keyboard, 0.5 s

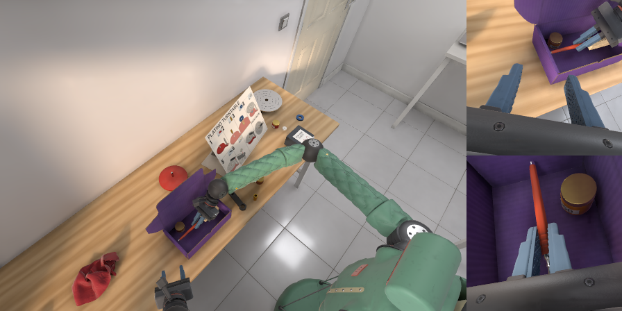R -126 1202 438, -48 72 -51, -73 0 69, 11. L -173 1013 196, -23 62 75, 96 0 29, 51. Base. Camera 1249, 3 82 56, 100 -4 0

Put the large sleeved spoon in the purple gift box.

R> d1 f20 s1 x11
